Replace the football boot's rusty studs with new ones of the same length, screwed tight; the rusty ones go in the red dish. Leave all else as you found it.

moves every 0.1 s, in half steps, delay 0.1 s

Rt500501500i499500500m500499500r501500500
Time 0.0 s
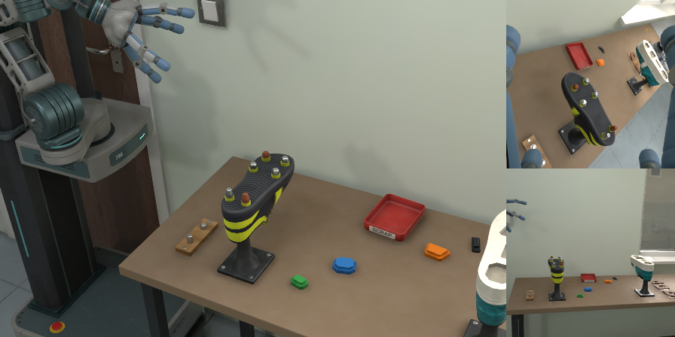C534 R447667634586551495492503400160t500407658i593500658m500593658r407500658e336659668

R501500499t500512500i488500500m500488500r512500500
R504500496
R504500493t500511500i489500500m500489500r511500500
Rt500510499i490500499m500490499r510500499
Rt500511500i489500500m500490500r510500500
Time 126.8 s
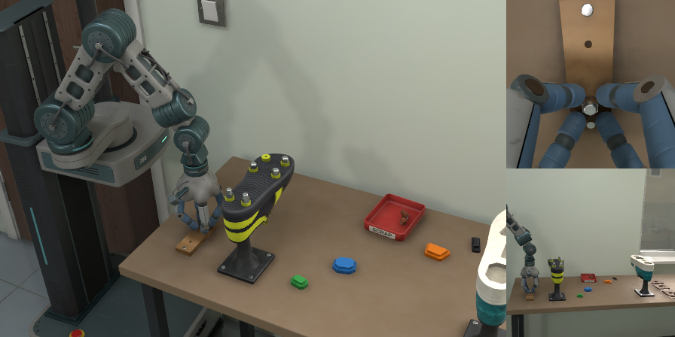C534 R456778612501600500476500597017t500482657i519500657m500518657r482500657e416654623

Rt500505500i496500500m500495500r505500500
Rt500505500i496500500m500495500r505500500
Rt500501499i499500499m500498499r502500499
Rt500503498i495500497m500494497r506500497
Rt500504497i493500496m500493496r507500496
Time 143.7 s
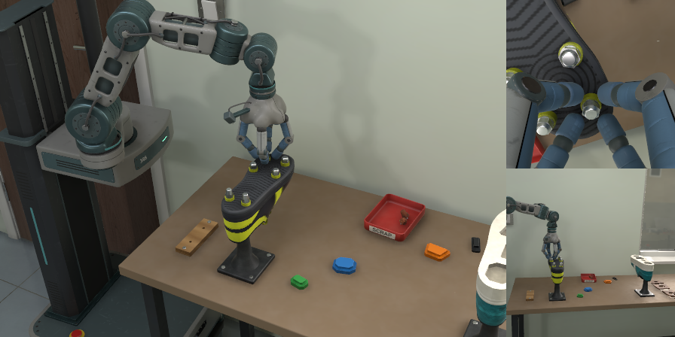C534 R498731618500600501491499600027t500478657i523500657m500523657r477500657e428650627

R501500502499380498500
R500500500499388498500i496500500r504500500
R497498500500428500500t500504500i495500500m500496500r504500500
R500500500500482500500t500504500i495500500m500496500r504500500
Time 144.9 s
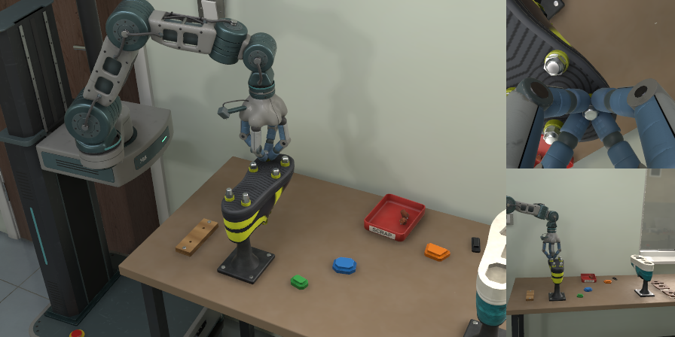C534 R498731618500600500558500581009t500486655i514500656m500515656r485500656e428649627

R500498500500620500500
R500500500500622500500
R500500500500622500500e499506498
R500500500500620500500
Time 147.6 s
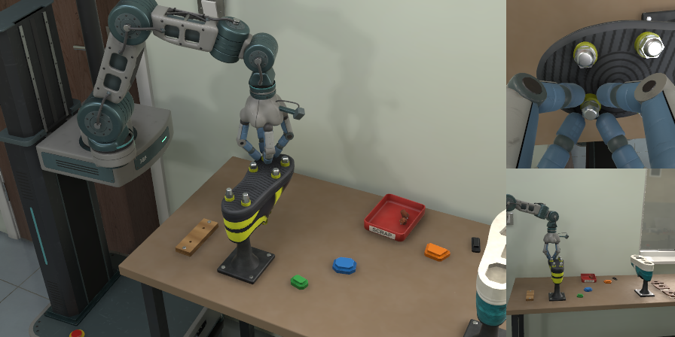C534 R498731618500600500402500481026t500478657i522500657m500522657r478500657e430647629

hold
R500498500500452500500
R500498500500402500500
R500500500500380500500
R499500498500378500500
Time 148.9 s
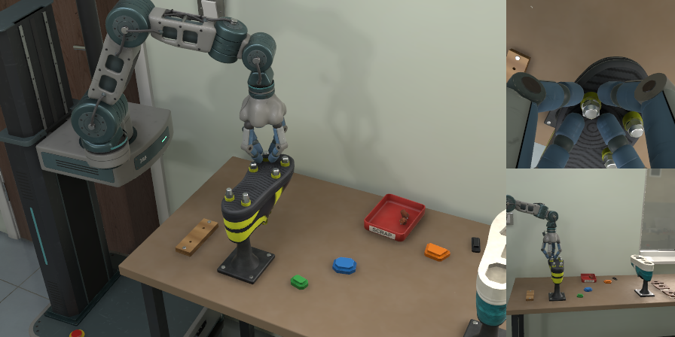C534 R498731618501600500584499445026t500477657i523500658m500522657r478500657e428648628

R500500500498380501500
R500500500498380501500
R501500502500380500500
R500500500500380500500
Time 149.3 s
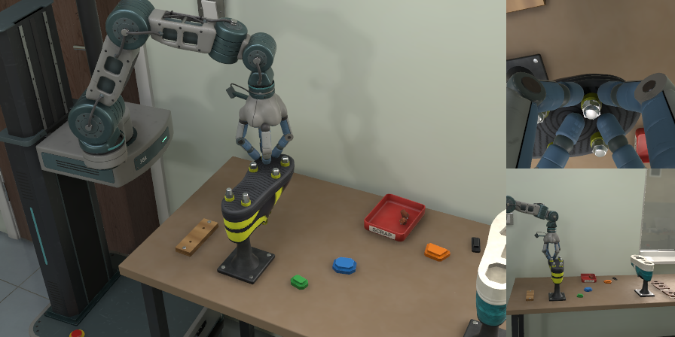C534 R498731618500600500595500531026t500477657i523500658m500522657r478500657e428649628

R500498500500380500500
R501498502500378500500
R500500500500378500500e502508496
R499500498500380500500
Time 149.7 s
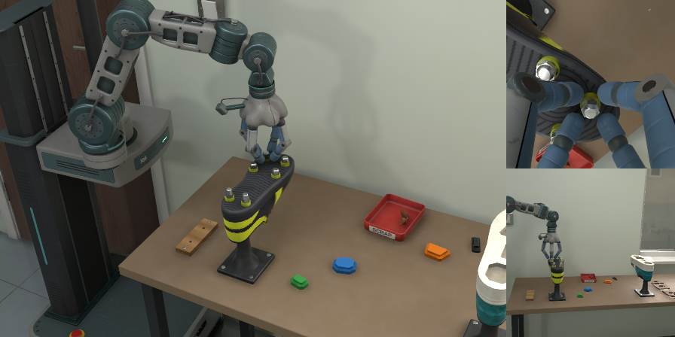C534 R498731618500600501545499589026t500477657i523500658m500522657r478500657e428649627

R499500498500380500500
R501500502500378500500t500504500i494500499m500496500r505500500
R501500502499380498500
R500500500499388498500t500504500i494500500m500496500r505500500
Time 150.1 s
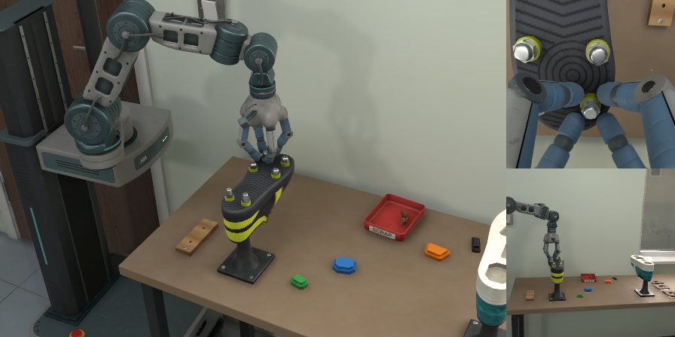C534 R498731618500600501449499586021t500480657i519500657m500520657r480500658e428650627

R500500500500428500500t500504500i495500500m500496500r505500500
R500500500500482500500t500504500i496500500m500496500r505500500
R500500500500546500500t500504500i500500499m500496500r505500500
R500500500500596500500t500501500i498500499m500499500r502500499e499504498
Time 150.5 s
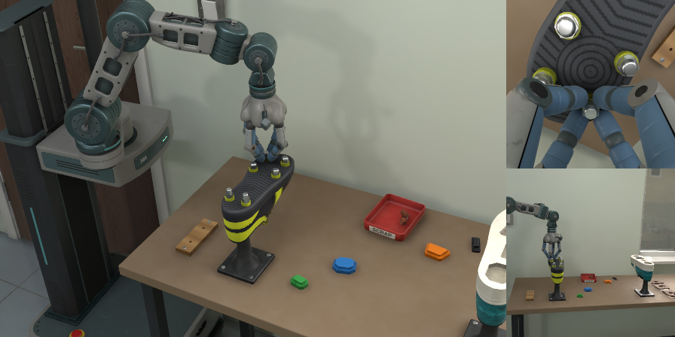C534 R498731618500600500429500570015t500483657i516500658m500517658r483500658e428650627

R500502500500618500500t500510494i483500490m500485491r517500490
R499502498500620500500t500519488i468500480m500471481r530500479
R500500500500620500500t500525483i461500471m500463472r539500470
R500500500500622500500
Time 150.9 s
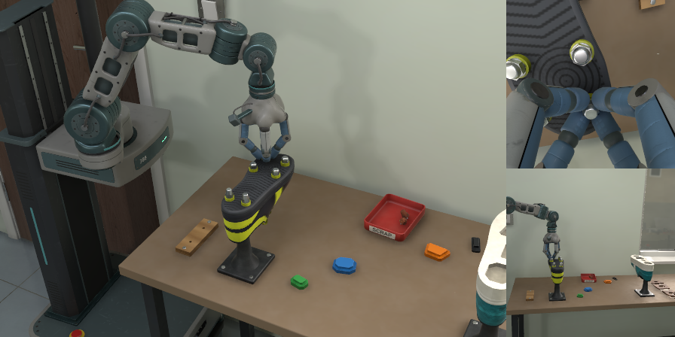C534 R498731618500600500506500600010t500486656i515500657m500515656r485500657e428650627

R500500500500622500500t500523485r537500471
R500500500501620502500
R500500500500620500500e500502500
R500500500500622500500
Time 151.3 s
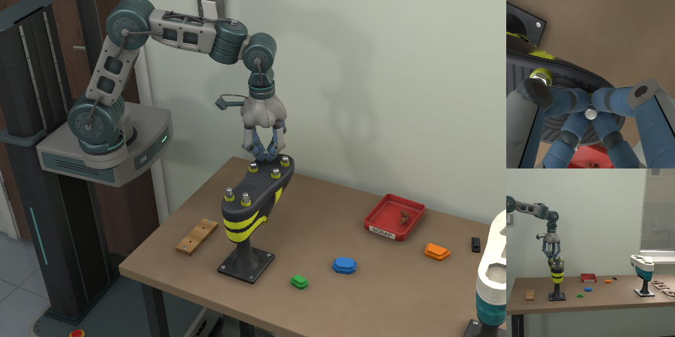C534 R498731618500600500582500558010t500486656i515500657m500514656r486500657e428649627

R500500500500622500500
R500500500501620502500
R500500500500620500500
R500500500500620500500
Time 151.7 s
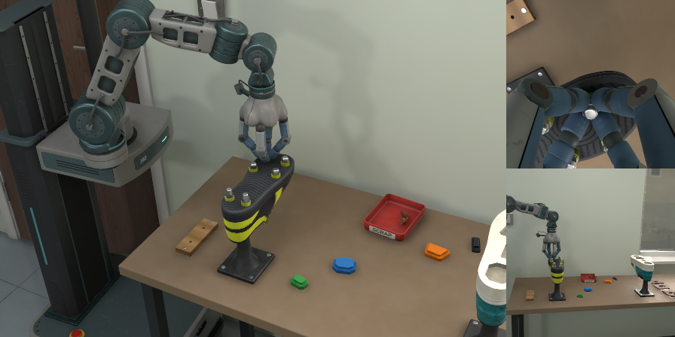C534 R498731618500600500596500472010t500486656i514500657m500514656r486500657e429648628

R500500500500622500500e499502498
R500500500500622500500
R500500500500620500500
R500500500500620500500
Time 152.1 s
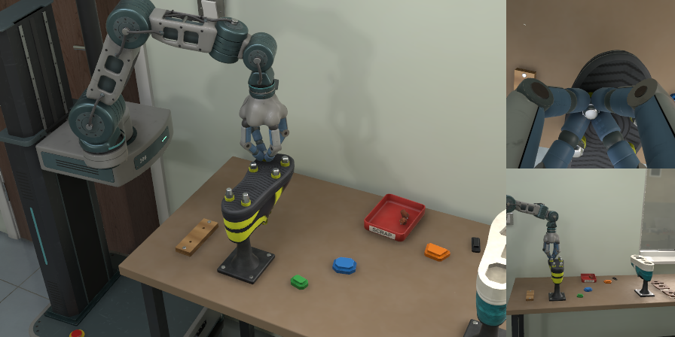C534 R498731618500600499538499407010t500486656i514500657m500514656r486500657e429648628

R500500500502622499500
R500500500502622499500
R500500500500620500500
R500500500500620500500
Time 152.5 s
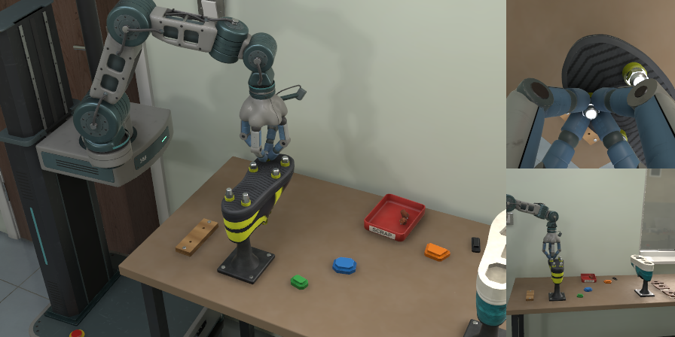C534 R498731618500600500451500413010t500486656i514500657m500514656r486500657e429647628

R500500500500622500500e500502500
R500500500500614500500t500517490i471500481m500472482r530500480
R499500498500570500500t500506497i489500495m500490495r511500495
R500500500500526500500t500499500i501500500m500501500r499500500
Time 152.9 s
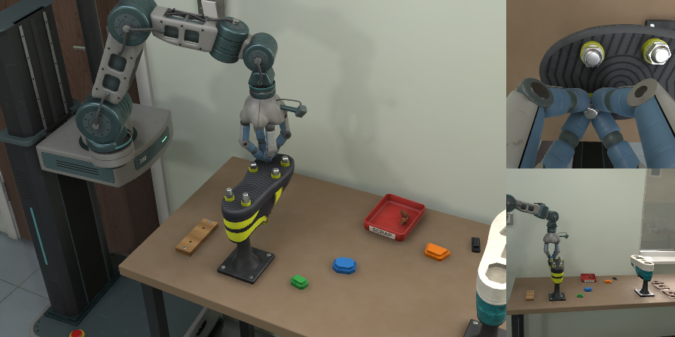C534 R498731618500600500402500480011t500485656i515500657m500515656r485500657e429647629

Rt500497500i503500500m500503500r497500500
Rt500495500i505500500m500505500r495500500
Rt500494500i506500500m500506500r493500499
Rt500495501i506500500m500506501r493500500
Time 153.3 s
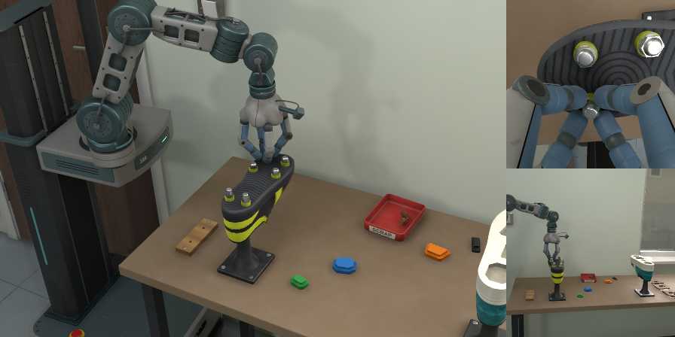C534 R498731618500600500402500482020t500480656i520500657m500519657r481500657e429647629

Ri504500500m500503501r496500500
Ri501500500
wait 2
R500498500500450500500
R500498500500400500500
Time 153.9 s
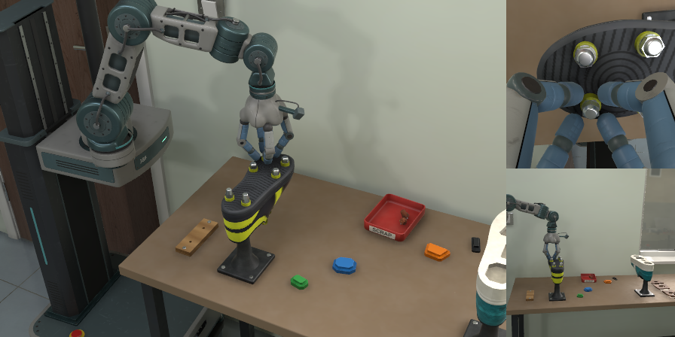C534 R498731618500600500402500482026t500477657i523500657m500523658r477500657e429647629

R499500498500382500500
R499502498500380500500
R500500500500378500500
R501500502500378500500
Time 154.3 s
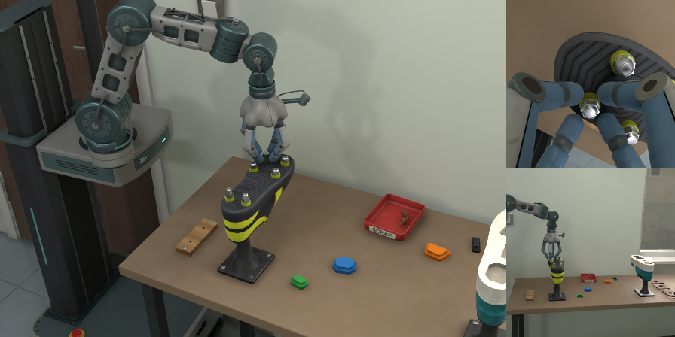C534 R498731618500600500455500411026t500477657i523500657m500523658r477500657e429647629

R500500500500380500500e496506495
R500500500500380500500
R499498498500380500500
R500500500500380500500
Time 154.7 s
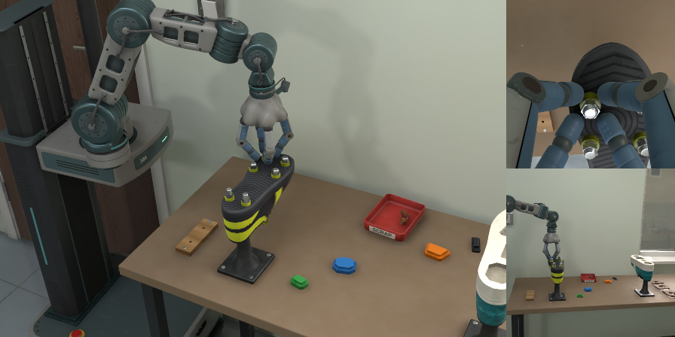C534 R498731618500600500541500409026t500477657i523500657m500523658r477500657e429648628

R501500502500380500500
R500500500500378500500
R500500500500378500500
R500500500500380500500e499508496
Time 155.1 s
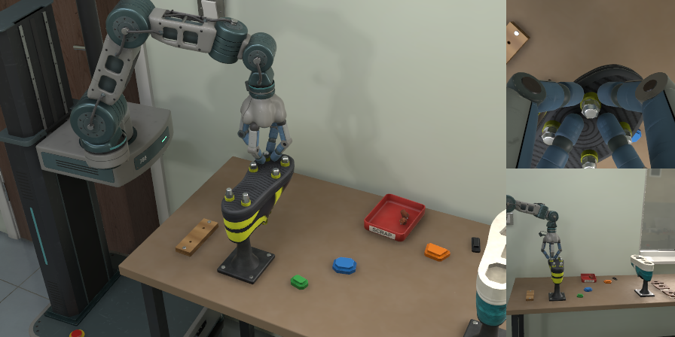C534 R498731618500600500597500476026t500477657i523500657m500523658r477500657e428648628

R500500500500380500500
R500500500500380500500
R501500502500380500500
R500498500500380500500
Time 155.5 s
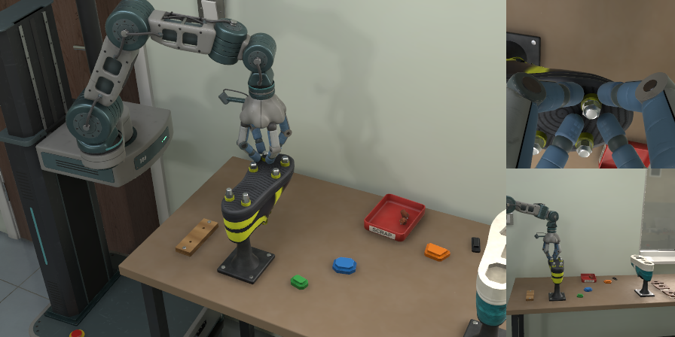C534 R498731618500600501580500560026t500477657i523500657m500523658r477500657e428649627

R499498498499380498500
R500500500499380498500
R501500502500378500500e499508498
R501500502500378500500t500504500i496500500m500495500r504500500
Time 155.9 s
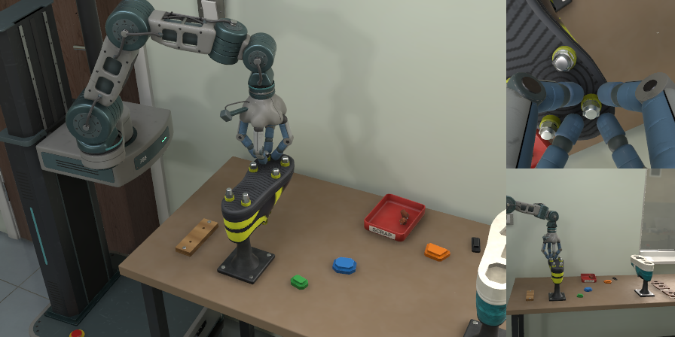C534 R498731618500600501503499600026t500477657i523500657m500523658r477500657e428650627

R499500498500380500500
R500500500499388498500t500504500i496500500m500494500r504500500
R500500500499428498500t500504500i496500500m500494500r505500500
R498500501500482500500t500504500i496500500m500494500
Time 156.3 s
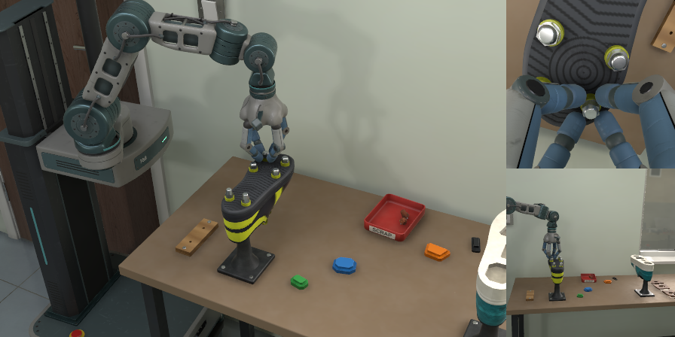C534 R498731618500600500433500574018t500481657i519500657m500518658r480500657e428650627

R500500500500546500500t500504500i496500500m500500499r505500500
R500500500500596500500t500499500i495500500r505500500
R500500500500618500500t500505498i494500497m500490496r506500497
R500502500500620500500t500515492i479500487m500474486r521500487e502504499
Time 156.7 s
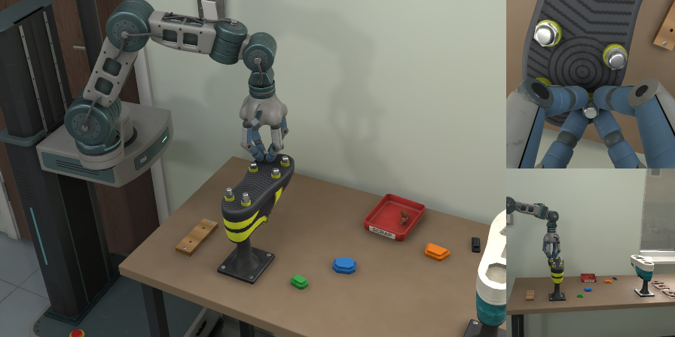C534 R498731618500600500453500588015t500483658i517500658m500517658r484500658e428650627

R500502500500620500500t500524485i466500475m500463475r534500475
R499500498500622500500t500526483i462500471m500461471r537500472
R499500498501622502500r536500472
R499500498501620502500i464500472m500461470
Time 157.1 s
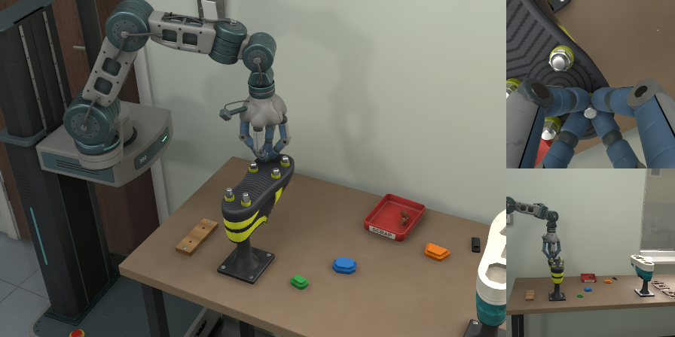C534 R498731618500600500549500587010t500485656i515500657m500514657r486500657e428649627

R500500500500620500500t500524484
R500500500500622500500
R500500500500622500500
R500500500500620500500e500502500
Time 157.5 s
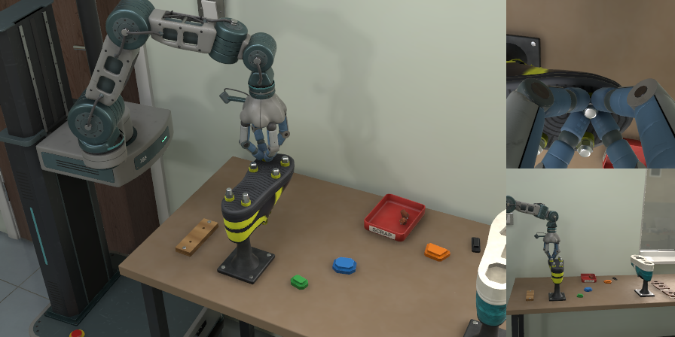C534 R498731618501600500596499527010t500485656i515500657m500514657r486500657e428648628

R500500500500620500500
R500500500500612500500
R500500500501572502500
hold
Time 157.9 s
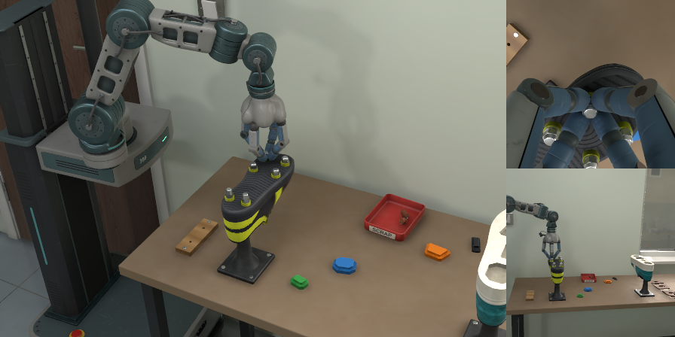C534 R498731618500600499583499444010t500485656i514500657m500514657r486500657e428648628

R500500500500504500500
hold
hold
R500500500500522500500
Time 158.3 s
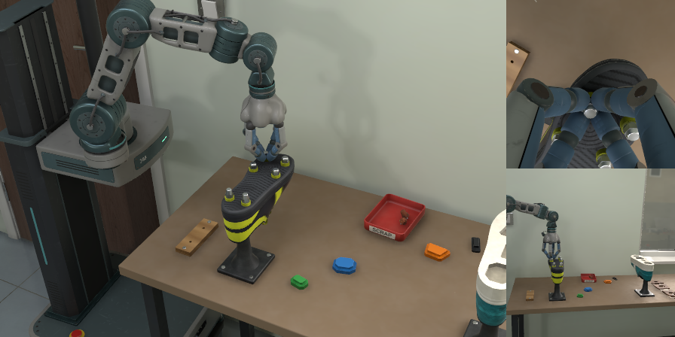C534 R498731618500600499575499434010t500485656i514500657m500514657r486500657e429648628

R500500500500544500500
R500500500500552500500
R500500500501554502500
R500500500503554500500
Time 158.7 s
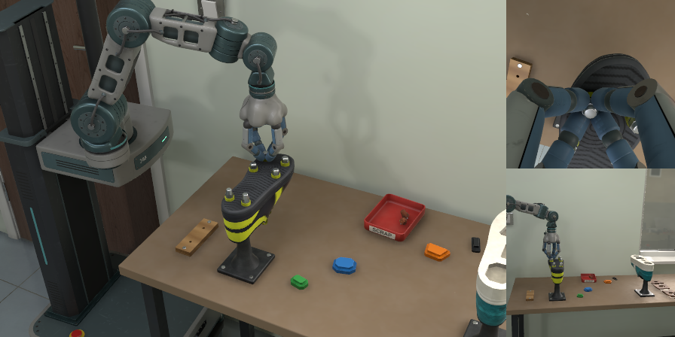C534 R498731618500600499552499415010t500485656i514500657m500514657r486500657e429648628

R500500500500552500500
R500500500500552500500
R500500500500554500500
R500500500500554500500e497506497
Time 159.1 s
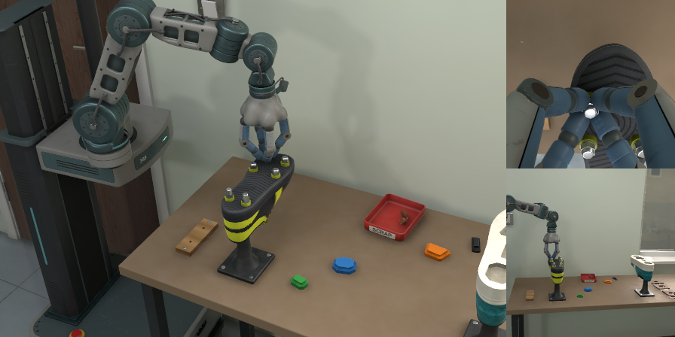C534 R498731618500600500515500401009t500485656i515500657m500514657r486500657e429647628

R500500500500554500500
R500500500502554499500
R500500500502554499500
R500500500500556500500
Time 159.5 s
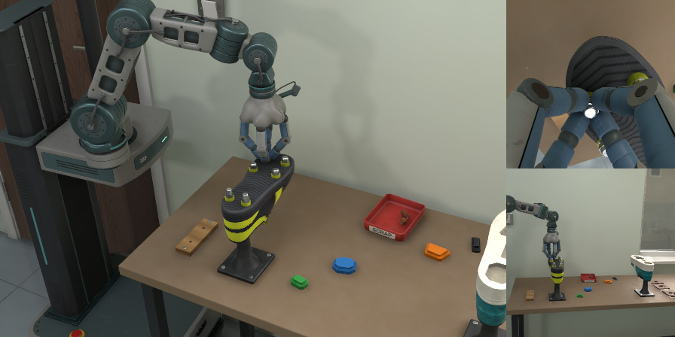C534 R498731618500600500480500402009t500485656i515500657m500513657r485500657e429648628

R500500500500496500500
Rt500525484i464499472m500465472r535499473
R501500502i464498473r535498473
Rt500526484i464498472m500466473r535498473
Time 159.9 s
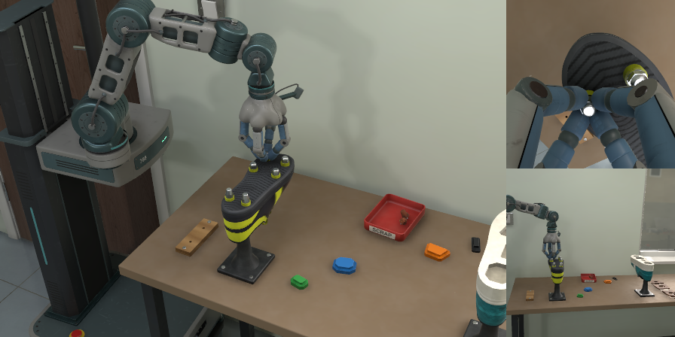C534 R498731617500600500472500404009t500483657i515500657m500511656r486500656e429648628

Ri464498472r535498473
Rt500522487i468498477m500470478r531498478
Rt500510495i486499492m500487492r514499492
Rt500499500i501500500m500501500r499500500
Rt500497500i503500500m500503500r497500500
Rt500495500i504500500m500504500r496500500
Rt500494500i506500500m500509500r494500500
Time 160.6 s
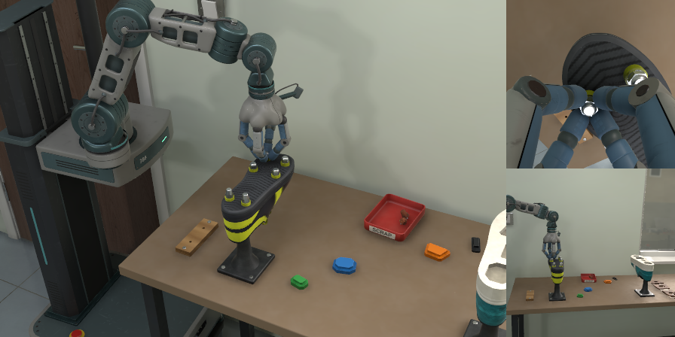C534 R498731617500600500472500404014t500481657i517500657m500514657r483500657e429648628

Rt500496500i506500500m500510500r493500500
Rt500499500i504500500r495500500
R500498500m500504500r498500500
R500480500m500501500
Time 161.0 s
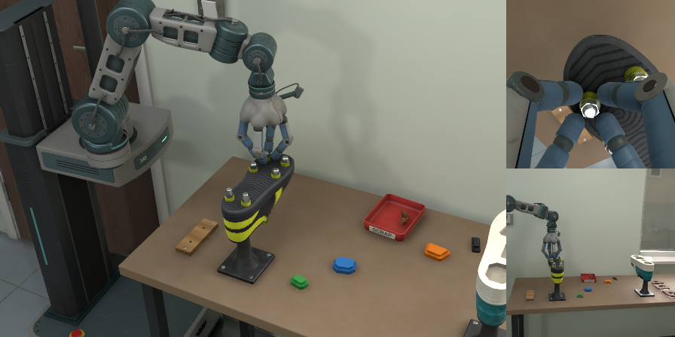C534 R498731618500600500473500404028t500476657i523500657m500523657r477500657e429648628

R500454500m500499501
R493432501498500489500
R484422503496500474500
R473426505494500460500r500500501
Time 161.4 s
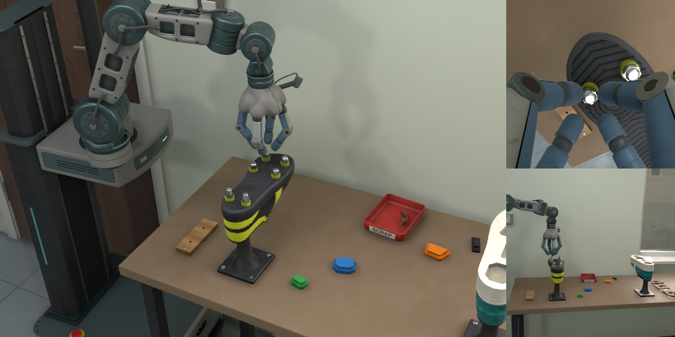C534 R497720618506600499473500404027t500477657i523500657m500523658r477500657e420644629

R467438505492500448500t500496501i504500501m500505500r496500501
R464446505491500441500t500486501i514500501m500515500r486500501
R463448503492500438500t500486500i514500500r486500500
R464452505491498441500
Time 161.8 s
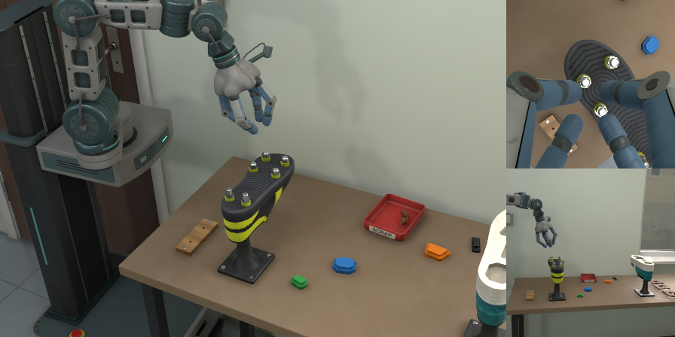C534 R492708619538592494473504404036t500472658i527500658m500527658r473500658e396641631

R468458506493498446500
R477466504495500457500t500499500
R484476503495500470500
R493488501497500484500
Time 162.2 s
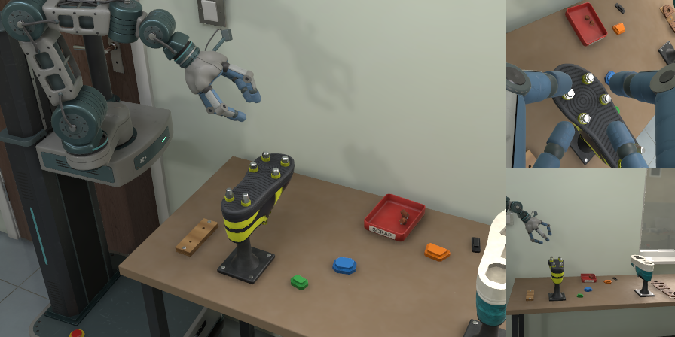C534 R486698619571570489476509403056t500463657i537500657m500537658r463500658e369644632

R497496500500500494500
hold
hold
hold
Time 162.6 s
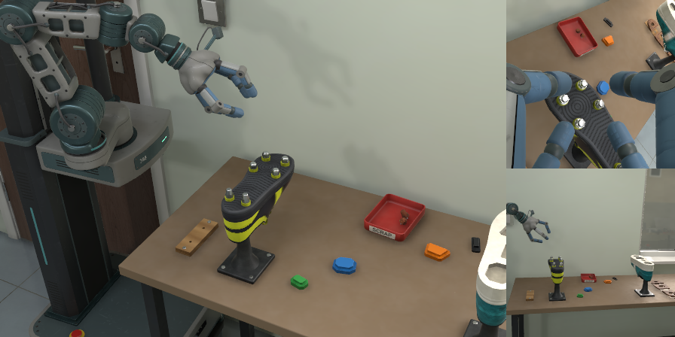C534 R485697620576564488477510403056t500462657i538500657m500538658r462500658e365645633

hold
hold
hold
hold
